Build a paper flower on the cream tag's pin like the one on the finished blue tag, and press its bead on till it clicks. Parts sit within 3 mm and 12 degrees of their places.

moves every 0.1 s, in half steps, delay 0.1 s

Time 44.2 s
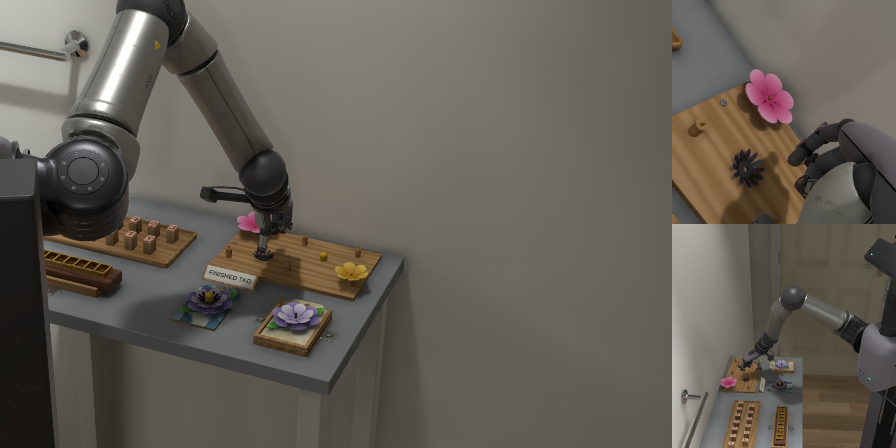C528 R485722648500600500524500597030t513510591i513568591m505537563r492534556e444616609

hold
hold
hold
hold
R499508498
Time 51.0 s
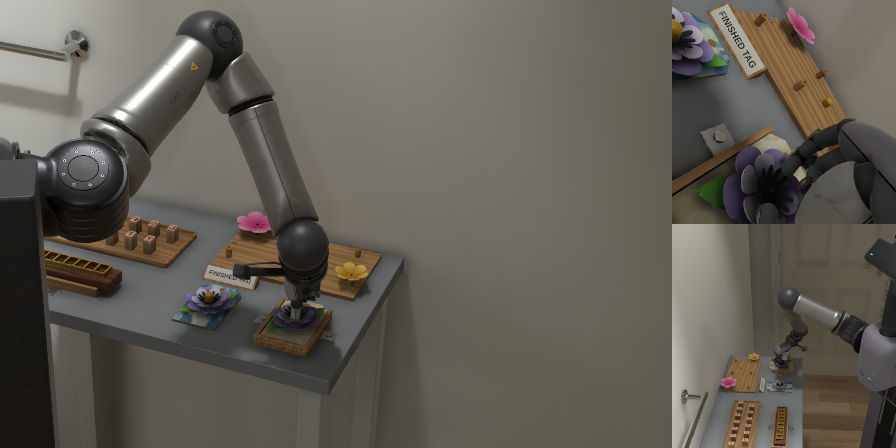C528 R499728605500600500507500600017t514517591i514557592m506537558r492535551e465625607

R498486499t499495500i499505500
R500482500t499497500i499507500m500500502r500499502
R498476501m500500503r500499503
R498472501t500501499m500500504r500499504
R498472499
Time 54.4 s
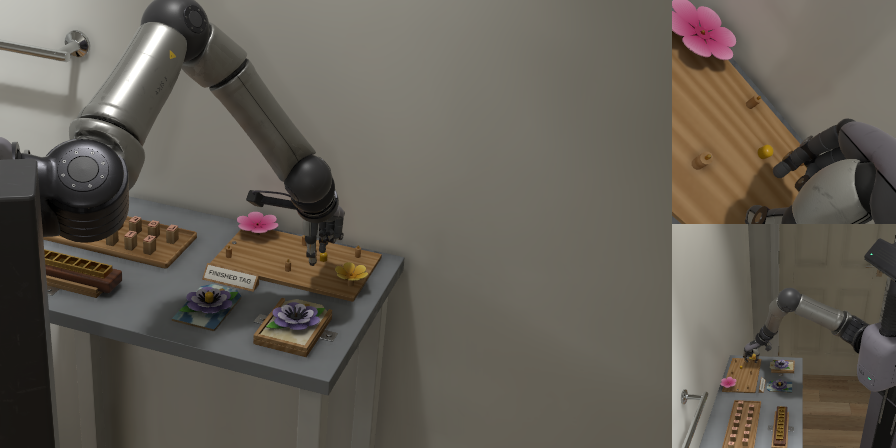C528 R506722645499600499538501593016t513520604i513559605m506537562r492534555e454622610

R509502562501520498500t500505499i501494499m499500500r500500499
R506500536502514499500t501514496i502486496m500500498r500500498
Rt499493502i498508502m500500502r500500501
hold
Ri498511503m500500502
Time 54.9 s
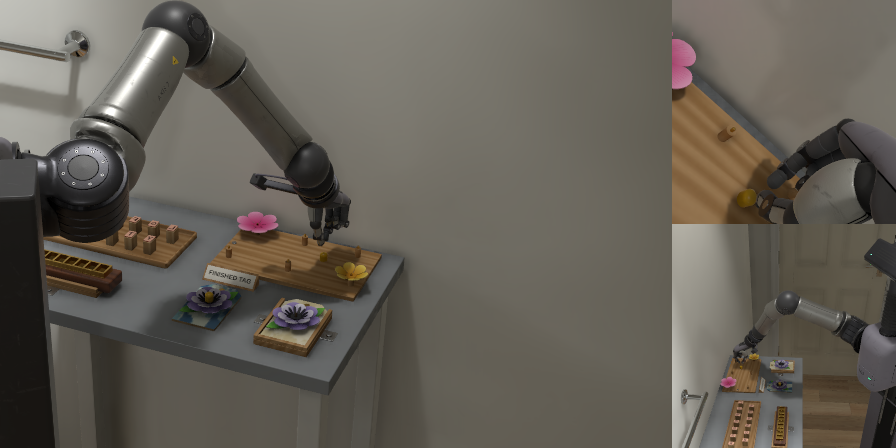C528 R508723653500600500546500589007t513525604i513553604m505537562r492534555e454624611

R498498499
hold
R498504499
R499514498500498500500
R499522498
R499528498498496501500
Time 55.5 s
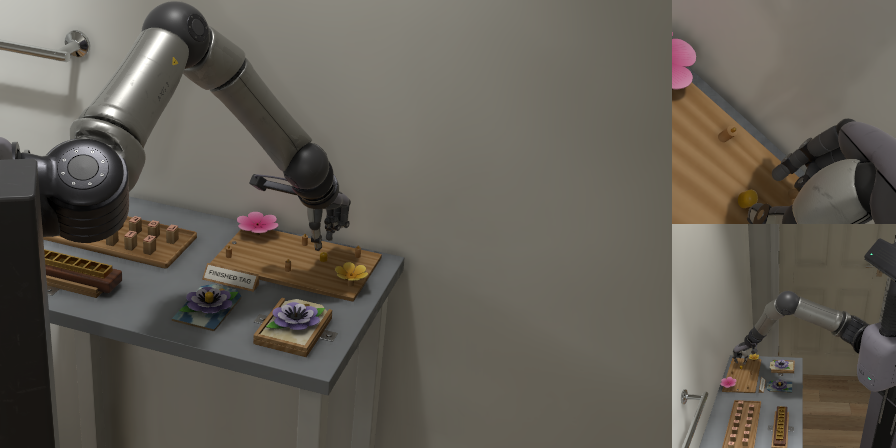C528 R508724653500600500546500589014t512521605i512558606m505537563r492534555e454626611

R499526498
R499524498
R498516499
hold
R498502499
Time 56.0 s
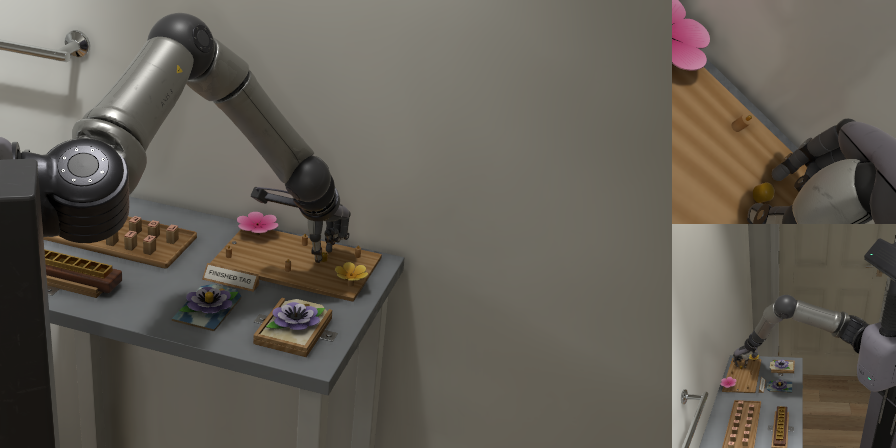C528 R508729653499600499545501590014t512521605i512558606m505537563r492534555e455629612

hold
hold
R500498500t500506500i500494500
hold
Ri501493500
Rt500505500i501493500
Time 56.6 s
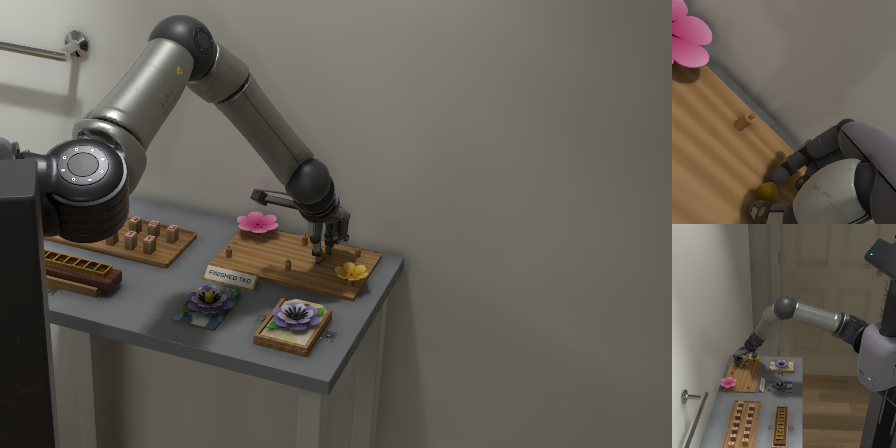C528 R508730653499600499545501590007t512525605i513553606m505537563r492534555e456629612

R499498498t500504500i501493500
Rt500505500
Rt501504499i501495498m500500499
Rt501507498i501492497m500500497r500500498
Rt501507497
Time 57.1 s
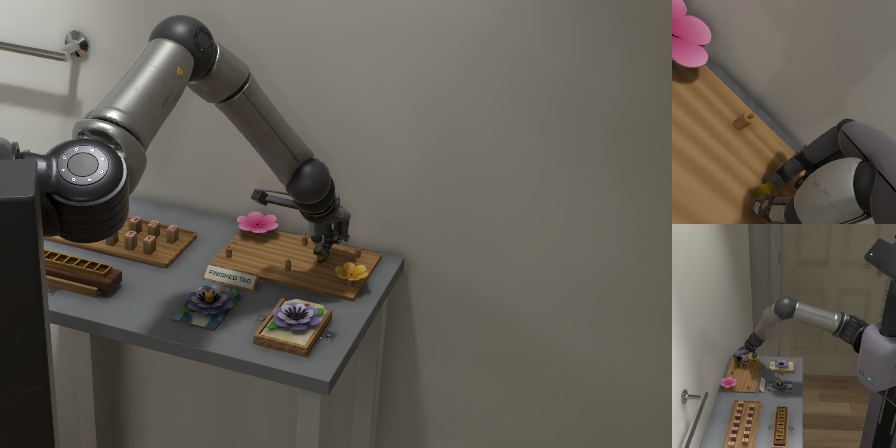C528 R508729653499600499545501590003t512527605i513549606m505537562r492534555e456629612

Rt501510497i502490497m500500497r500500497
Rm500500497
hold
Ri501490497m500500497r500500498
hold
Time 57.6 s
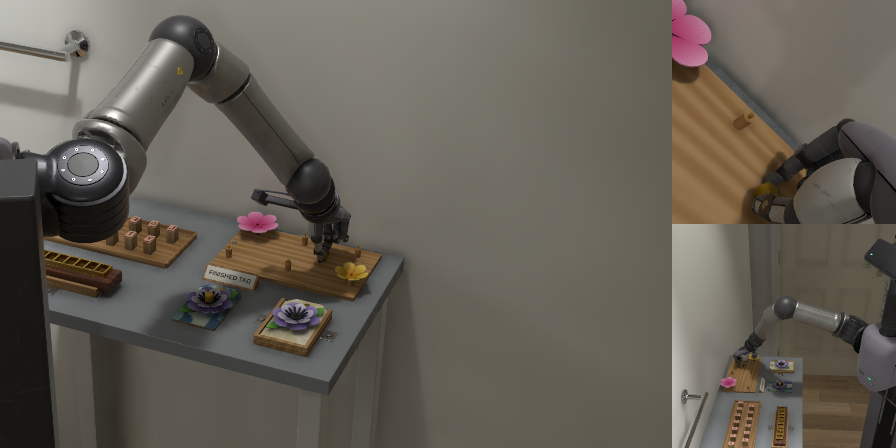C528 R508730653499600499545501589002t513528605i514548606m505537558r492534552e456629612

hold
R498492499t501509498m500500498r500501498
R498484499
R499472498e493484496
R499464496500498500500e492478494
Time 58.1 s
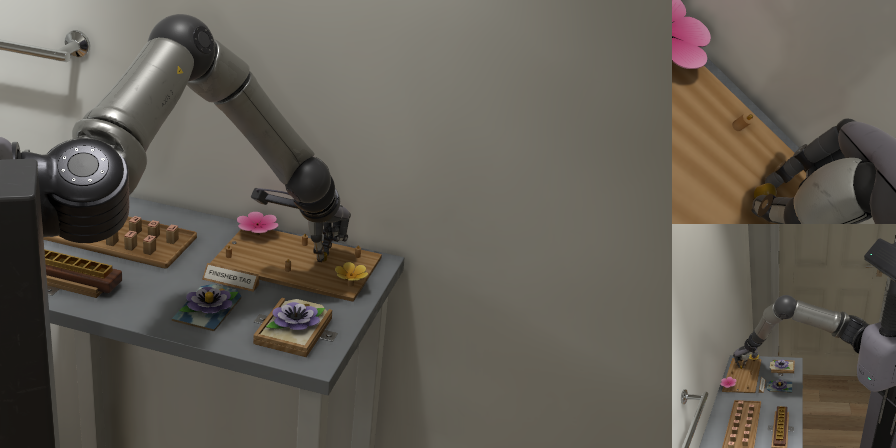C528 R508728653499600500545501590003t513527605i514548606m505537555r492535549e455628612

R497456490502488499500e497470488
R494452479502476499500
R490460449499464498500
R483474417500456500500
R477486394500452500500
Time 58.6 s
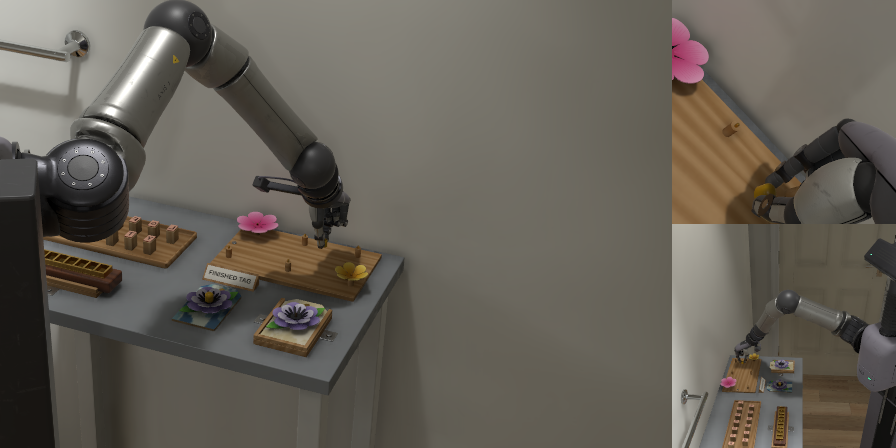C528 R507720649500600500532500595003t513527605i514548606m505537555r492535549e455621609

R475494380500450500500
R474496376500448500500
R473498375500448500500
R474500376500448500500
R475504380500448500500
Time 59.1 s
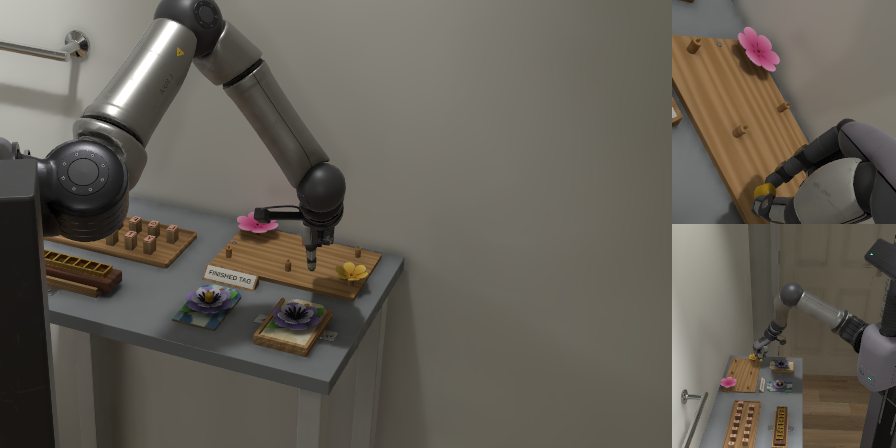C528 R503719627501600500500500600003t513527605i514548606m505537555r492535549e460618605

R479512396500448500500
R483518417498450501500
R488520441498454501500
R492518463498460501500
R494512479500474500500
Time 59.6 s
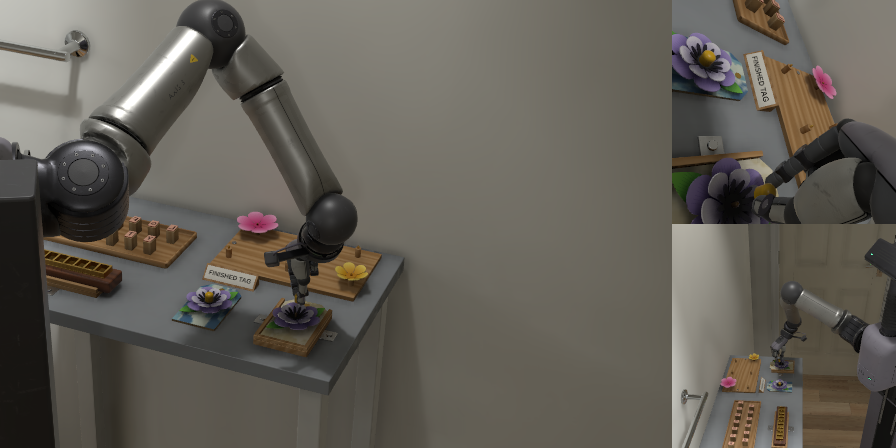C528 R499722606501600500462500592003t513527605i514548606m505537555r492535549e468622603

R497504490500486500500
hold
hold
hold
R498500501
hold
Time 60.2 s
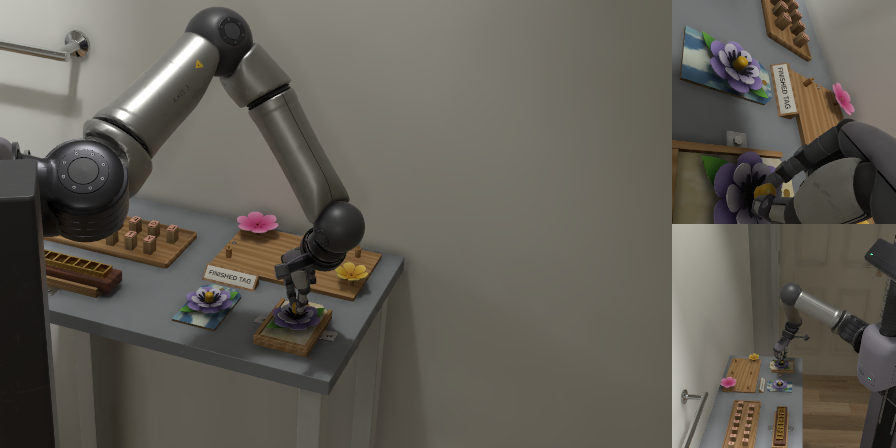C528 R499723605500600500454500589003t513527605i514548606m505537555r492535549e469623603

R498502501
R498502501
R498506501
R498506501
R498506501
R498504501
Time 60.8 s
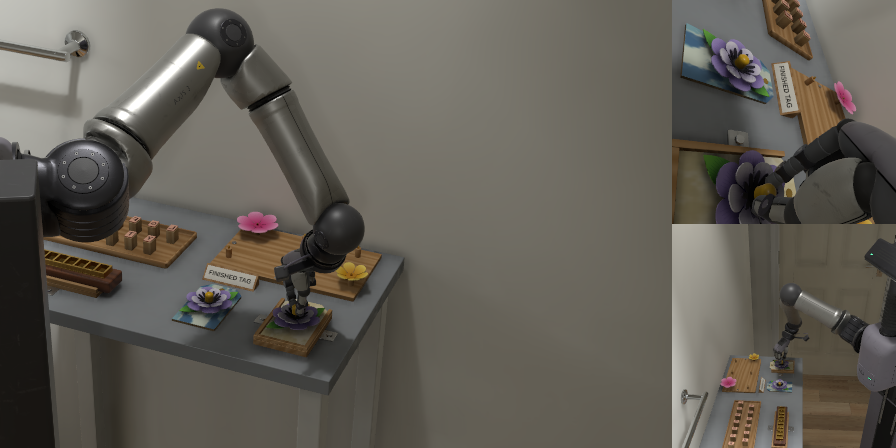C528 R499724605500600500454500589003t513527605i514548606m505537555r492535549e470624603

hold
hold
hold
Rt502507498i501493498
Rt500502499i500498499
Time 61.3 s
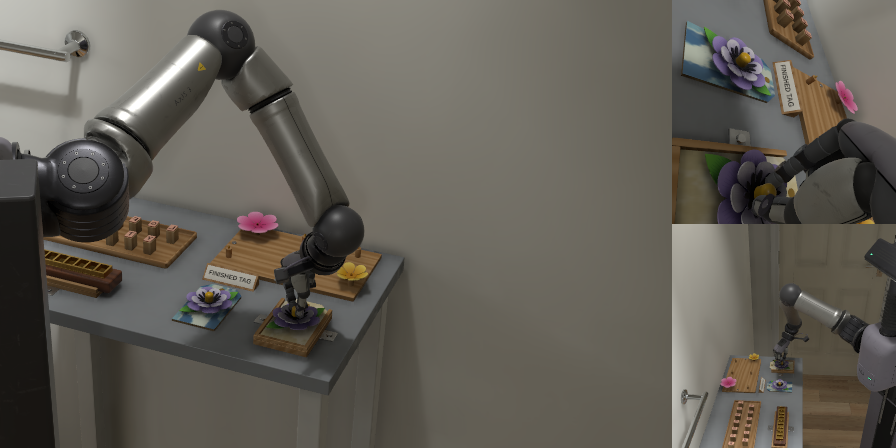C528 R499725605500600500454500589003t513527605i514548606m505537555r492535549e470624603

Rt500499500i500501500
Rt500498500i500502500
Rt500497500i500503500
Rt500496500i500504500
Ri499505499m500500502r500499503
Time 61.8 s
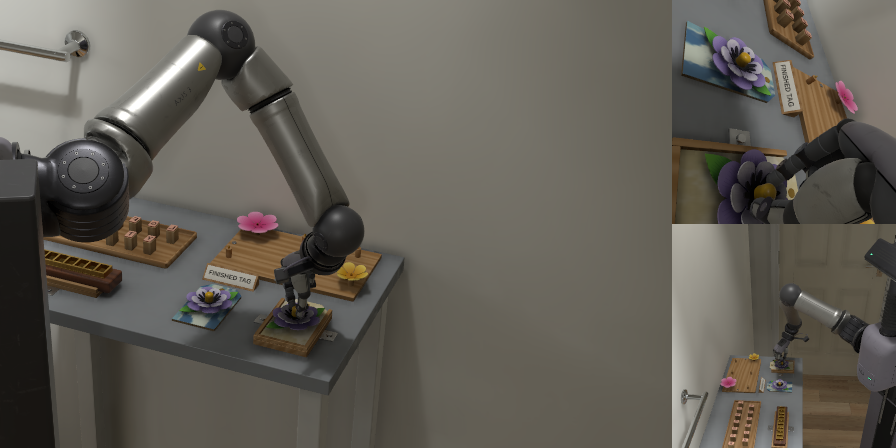C528 R499725605500600500454500589007t513524605i514551606m505537555r492535549e470624603

Rr500499504
Rm500500506r500499505
Rt500499500r500500504
Rt500501500m500500504
R498496499t500502500i500499500
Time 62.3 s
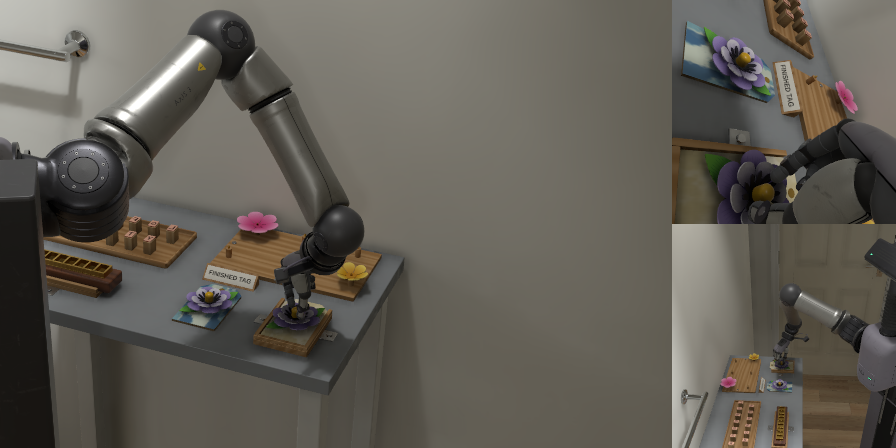C528 R499725605500600500454500589011t513522605i513555605m506537560r492534554e470624603

R498490499m500500502
R498484499
R498478501
R498476501
R498478499
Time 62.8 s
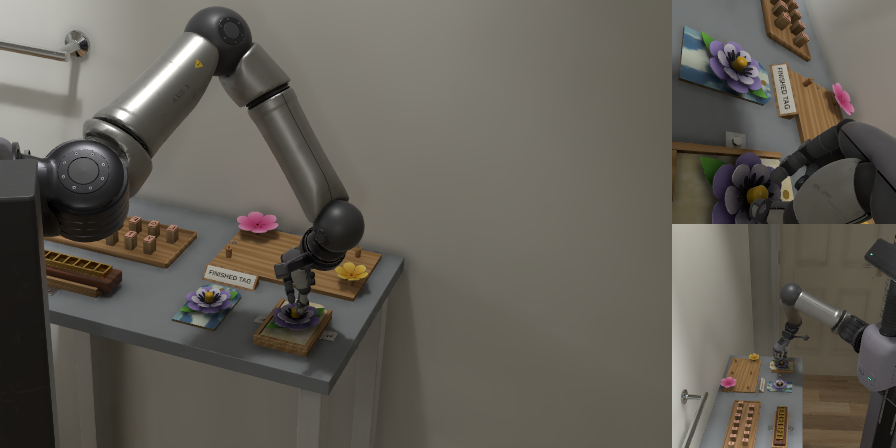C528 R499722605501600500454500589009t513524605i513554605m506537562r492534555e468622604

R499484498
hold
hold
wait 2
Rt503502500i500503501m500500501
Rt523511497i499519501m499502514r500499506
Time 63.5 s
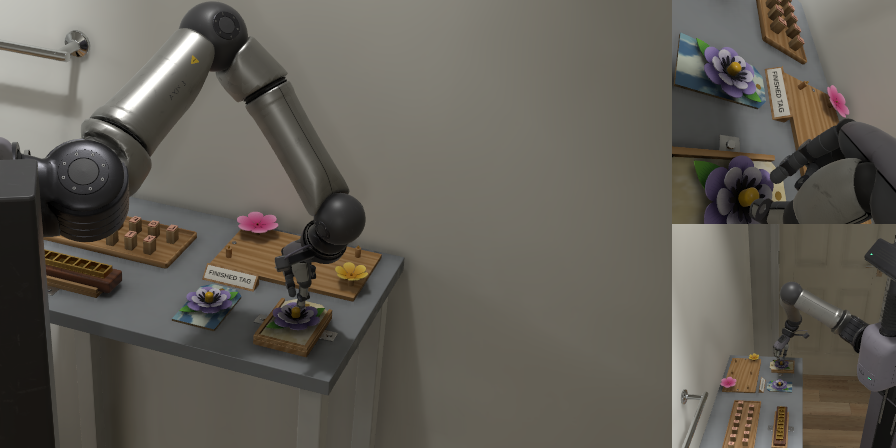C528 R499720605500600500454500589009t513524605i513554605m506537562r492534555e467621603

Rt539527487i502543493m497523537r499506528
Rt539541473i507556481m496566538r496541545
Rt520549464i507543480m498584515r494578528
Rt499541467i507524485m501572487r495579503
Rt488526480i505509492
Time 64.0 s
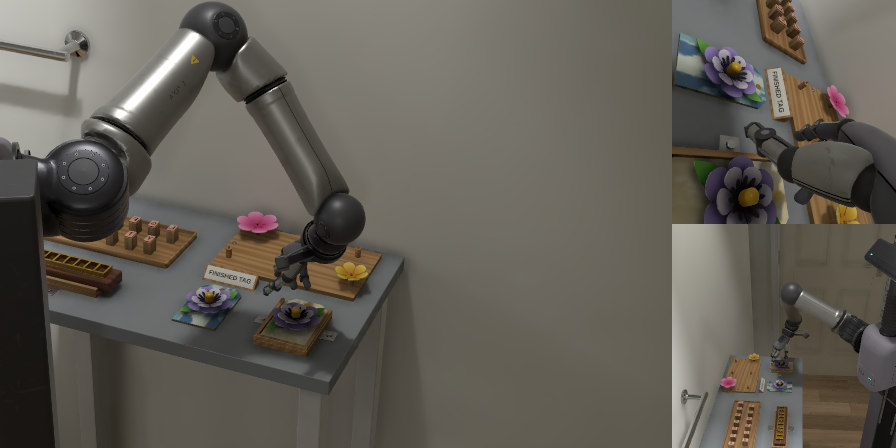C528 R499720605500600500454500589026t558562582i518608593m502591607r489567601e467621603

Rt493509494i502500500m501512489r499515492
Rt496497503i496481514m500486509r500497502
Rt495483510i493455521m499444517r502465514
Rt487471510i493437515m501416493r504429498
Rt477462503i497445505m502428464r505427468
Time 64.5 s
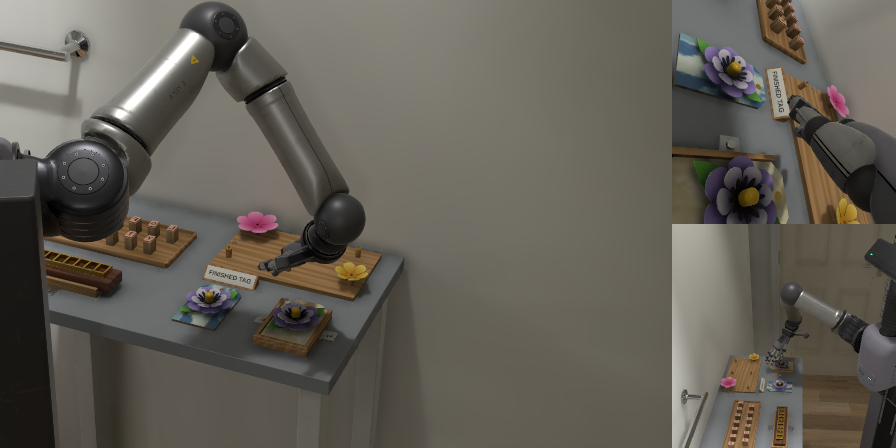C528 R499720605500600500454500589000t546577571i516587605m502593604r487596598e467621603

Rt476466497i500468498r504453455
Rt482477495r502485466
Ri500496499m500499493
Rt496497496i500499500m500500497
R498502499t497499498i500499500
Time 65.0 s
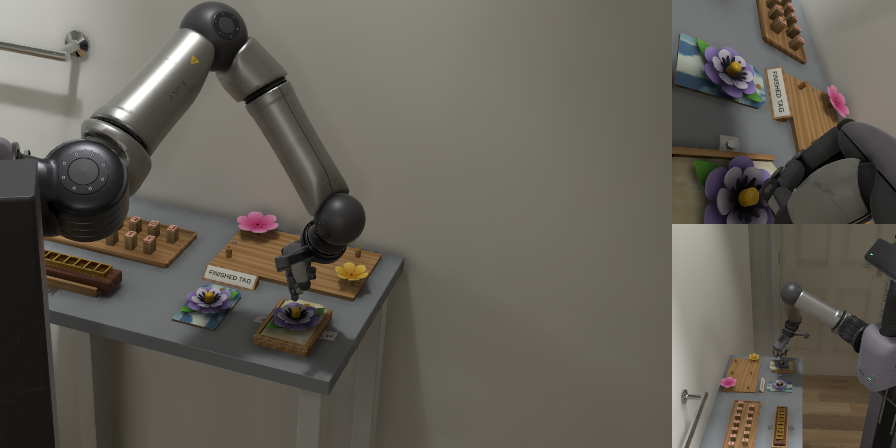C528 R499720605500600500454500589000t520538570i514542605m505537564r491534556e467621603

R500508500501500502500t499499499i500498500
R502512499t499499499
R502512499t499499499
R499510498t499500499
hold
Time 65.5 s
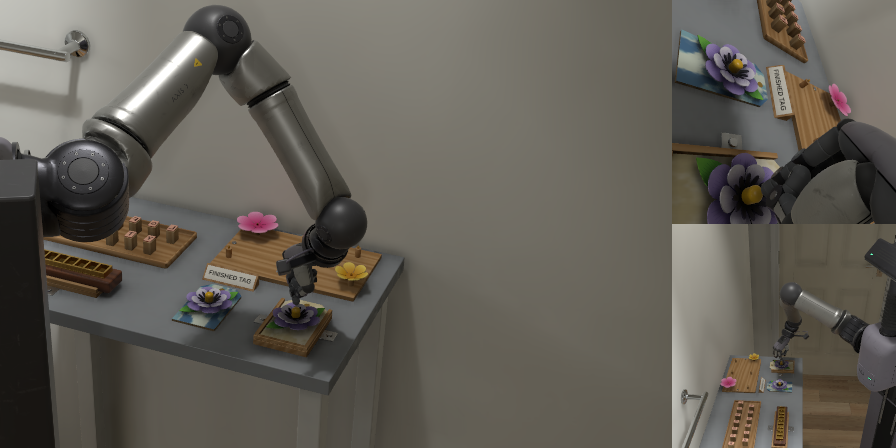C528 R499722605499600500454500589000t518537568i514540604m505537562r491534556e469623603

hold
hold
hold
R498502501
R498506501
R498508501
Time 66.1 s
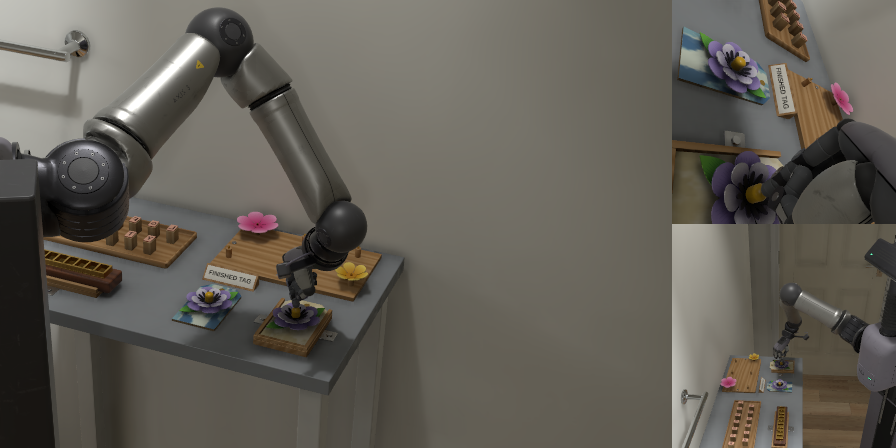C528 R499723605499600500454499589000t518537567i515540604m505537562r491534556e469623603

R499510498
hold
R499508498
hold
hold
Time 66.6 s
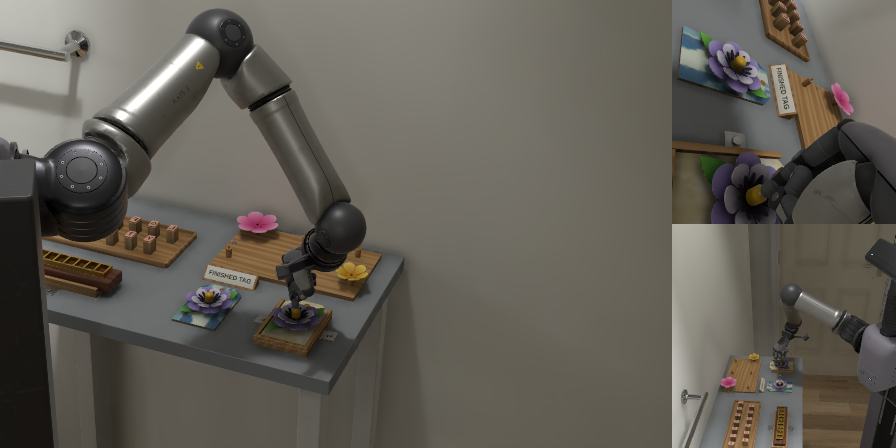C528 R499724605500600501454499589000t518537567i515539604m505537562r491534556e470624603

hold
hold
R499508496
R499512496
hold
R499514496
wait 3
R499494498
R499484496i500503501
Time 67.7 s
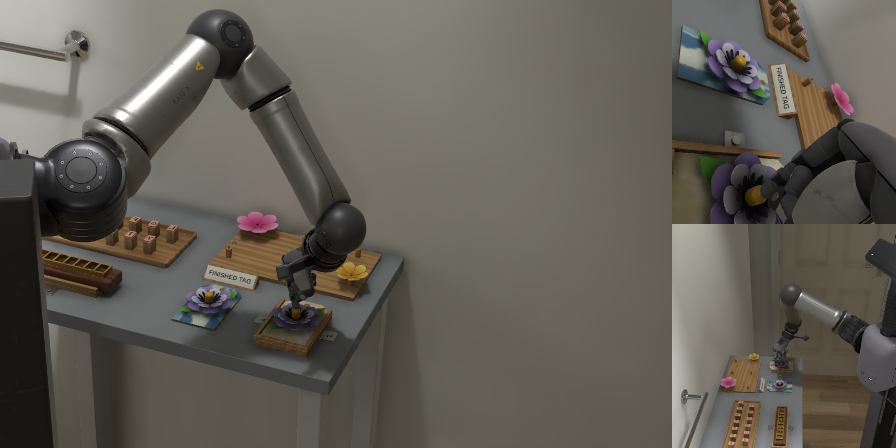C528 R499724605500600501454499589000t518537567i515538604m505537562r491534556e470624603

R498460494
R495434491i500500501
R491416482i500498500
R488412472i500499500
R488426470
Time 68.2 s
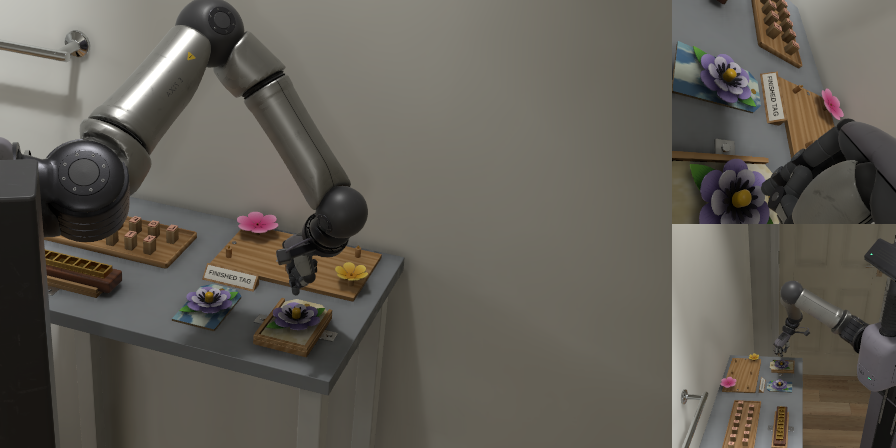C528 R499715604500600500454500589000t518537567i515541605m505537562r491534556e465619603

R490444472
R493466481
hold
hold
hold
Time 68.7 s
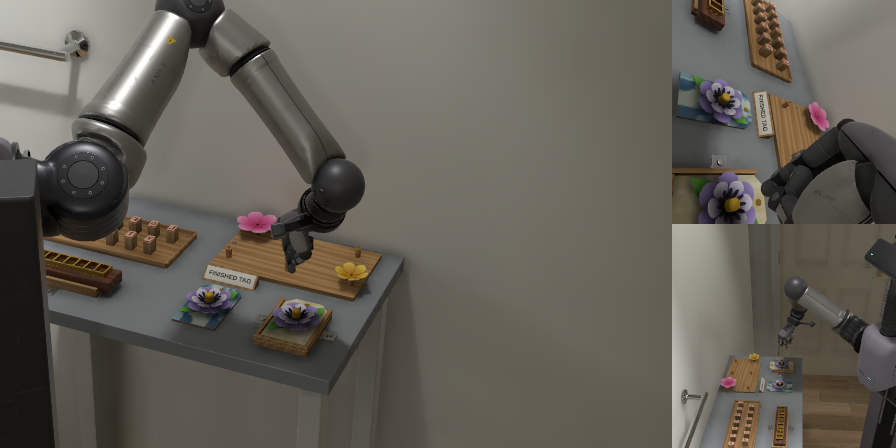C528 R497704599500600500454500589000t518537567i515540605m505537562r491534556e460613602

hold
Rt500500502i499503501m500500501
Rt499498515i499515503m500500510r500499504
Rt497484532i500531503m499508527r500501521
Rt496464534i502540500m498532539r498523542
Rt496456522i503537497m499550532r498546541
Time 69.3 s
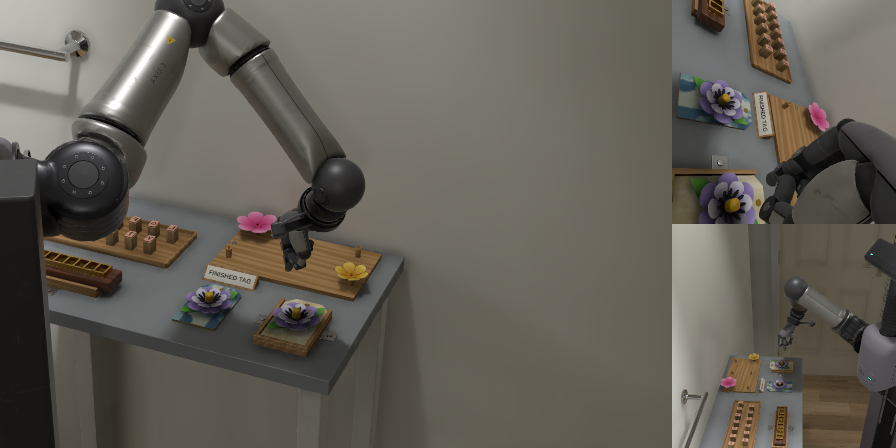C528 R497704599500600500454500589016t515525596i514564608m504544589r491534577e460613602

Ri503525496m499545517r498554525
Rt499481499m500524503r500533508
Rm500510499r500516499
Rr500507499
Rm500503500
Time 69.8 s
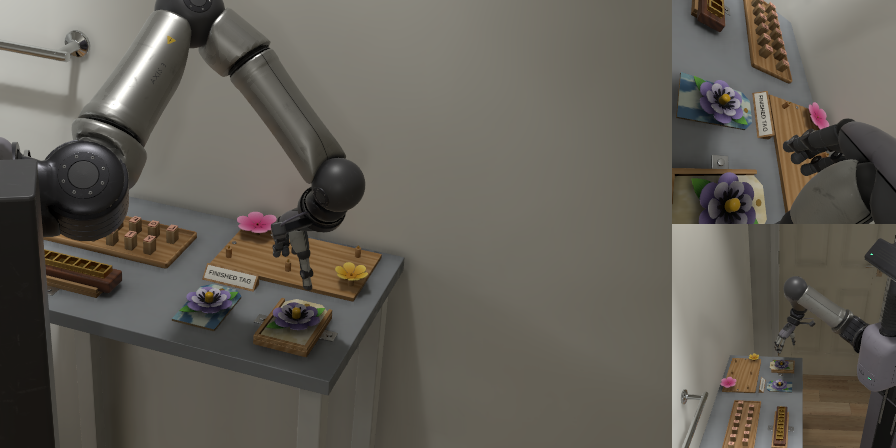C528 R497704599500600500454500589081t513490603i517588604m503588605r489586603e460613602

Rt500499500r500504499
hold
hold
hold
hold
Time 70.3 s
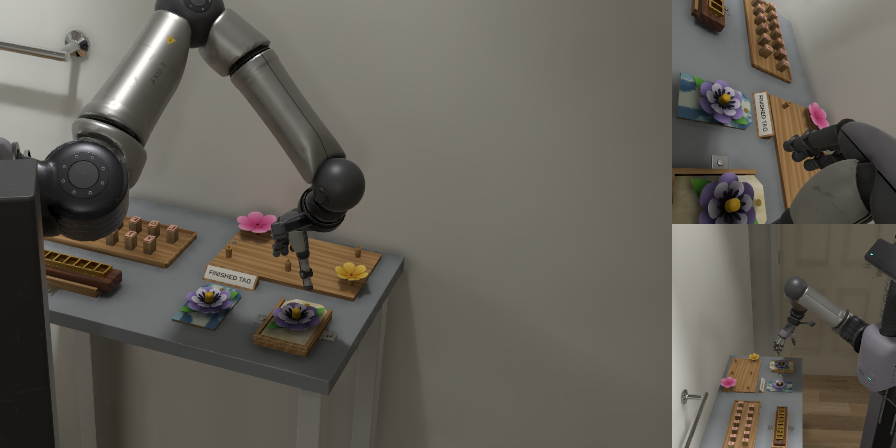C528 R497704599500600500454500589081t513489603i517589604m503590605r489590602e460613602

hold
hold
hold
hold
hold
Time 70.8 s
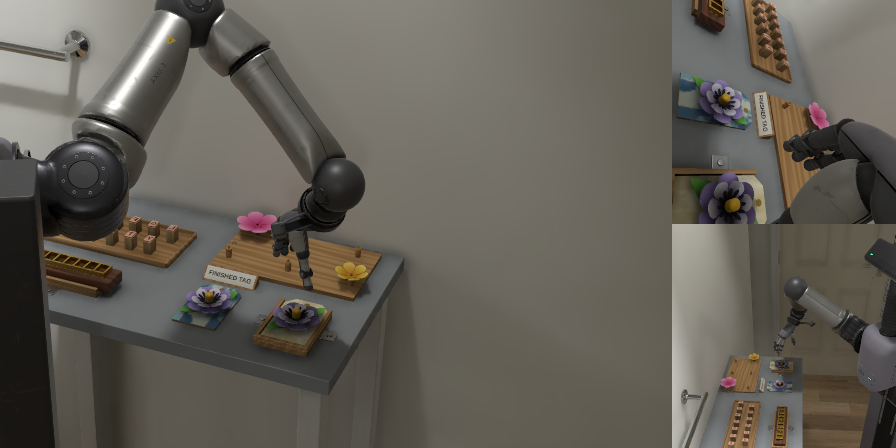C528 R497704599500600500454500589081t513489603i517589604m503590605r489590602e460613602

done
